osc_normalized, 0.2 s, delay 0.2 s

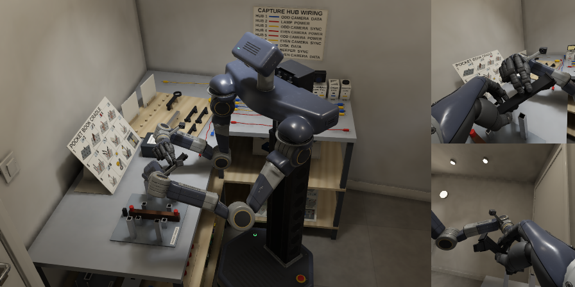R 380 -148 240, 12 89 -43, 52 31 79, 6, tips 16 34 125, 24 55 126, 7 55 125, -10 43 56, -22 42 51. L 435 -143 209, -47 -35 -81, -11 93 -34, 23, tips 15 -27 124, 24 -65 125, 6 -67 125, -10 -40 67, -21 -39 59. Base. Camera 925 1011 1260, -44 -67 -60, -82 57 -5

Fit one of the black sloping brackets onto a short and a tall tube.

[0.000, 0.000, 0.000, 0.000, 0.000, 0.000, 1.00, 0.000, 0.000, 0.000, 0.000, 0.000, 0.000, 0.000, 0.000, 0.000, 0.000, 0.000, 0.000, 0.000, 0.000, 0.000, 0.000, 0.000, 0.000, 0.000, 0.000, 0.000, 0.71, -0.006, 0.003, 0.001, 0.000, -0.014, 0.001, 0.006, 0.015, 0.003, 0.000, 0.000, 0.000, 0.000, 0.000, 0.000, 0.000, 0.000, 0.000]
